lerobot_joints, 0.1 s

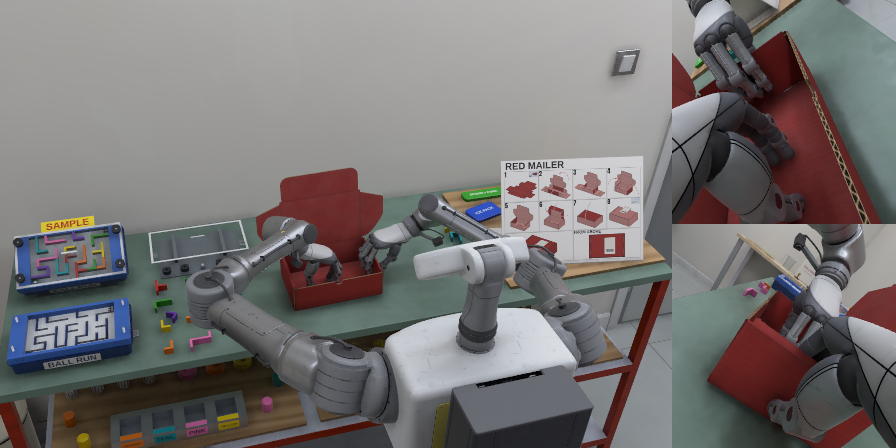R joints 60 34 -42 75 108 -67 -56, 710 -40 36, -1 35 -94, -2 94 35, 8, tips 17 41 132, 24 65 135, 7 66 135, -11 66 132. L joints 72 48 -69 88 104 -53 -33, 700 110 20, 0 -1 -100, -19 98 -1, 38, tips 14 -24 134, 25 -77 135, 6 -80 135, -11 -82 131. Torso joints 660. Base. Camera -761 495 1274, 79 -23 -57, -27 -96 1
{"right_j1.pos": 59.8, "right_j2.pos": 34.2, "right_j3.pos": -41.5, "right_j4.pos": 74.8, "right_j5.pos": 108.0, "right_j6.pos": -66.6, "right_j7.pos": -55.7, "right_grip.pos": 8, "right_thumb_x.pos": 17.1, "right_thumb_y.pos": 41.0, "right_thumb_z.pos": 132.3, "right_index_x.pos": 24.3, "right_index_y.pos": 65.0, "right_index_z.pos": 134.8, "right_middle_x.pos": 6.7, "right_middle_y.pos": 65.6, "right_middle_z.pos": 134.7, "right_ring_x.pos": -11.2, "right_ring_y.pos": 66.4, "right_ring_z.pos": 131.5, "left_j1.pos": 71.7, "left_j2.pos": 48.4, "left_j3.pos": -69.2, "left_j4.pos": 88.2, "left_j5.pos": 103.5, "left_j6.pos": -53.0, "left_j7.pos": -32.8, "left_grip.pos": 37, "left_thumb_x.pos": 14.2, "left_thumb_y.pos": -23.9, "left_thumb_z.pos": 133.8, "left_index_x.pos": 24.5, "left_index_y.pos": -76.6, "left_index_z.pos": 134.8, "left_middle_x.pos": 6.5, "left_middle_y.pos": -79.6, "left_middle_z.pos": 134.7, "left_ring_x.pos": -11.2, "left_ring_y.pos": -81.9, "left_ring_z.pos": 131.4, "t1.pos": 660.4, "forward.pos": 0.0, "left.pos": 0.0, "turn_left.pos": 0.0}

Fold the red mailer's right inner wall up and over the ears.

{"right_j1.pos": 58.6, "right_j2.pos": 33.8, "right_j3.pos": -38.9, "right_j4.pos": 73.7, "right_j5.pos": 110.5, "right_j6.pos": -66.8, "right_j7.pos": -58.3, "right_grip.pos": 0, "right_thumb_x.pos": 15.1, "right_thumb_y.pos": 65.6, "right_thumb_z.pos": 122.0, "right_index_x.pos": 22.5, "right_index_y.pos": 49.4, "right_index_z.pos": 128.4, "right_middle_x.pos": 6.3, "right_middle_y.pos": 58.1, "right_middle_z.pos": 131.2, "right_ring_x.pos": -11.2, "right_ring_y.pos": 60.4, "right_ring_z.pos": 129.5, "left_j1.pos": 71.4, "left_j2.pos": 48.1, "left_j3.pos": -69.8, "left_j4.pos": 87.8, "left_j5.pos": 103.0, "left_j6.pos": -52.9, "left_j7.pos": -32.8, "left_grip.pos": 42, "left_thumb_x.pos": 13.4, "left_thumb_y.pos": -20.9, "left_thumb_z.pos": 134.2, "left_index_x.pos": 24.6, "left_index_y.pos": -80.1, "left_index_z.pos": 135.3, "left_middle_x.pos": 6.3, "left_middle_y.pos": -81.2, "left_middle_z.pos": 135.5, "left_ring_x.pos": -11.2, "left_ring_y.pos": -81.3, "left_ring_z.pos": 131.4, "t1.pos": 660.1, "forward.pos": 0.1, "left.pos": 0.0, "turn_left.pos": 0.0}
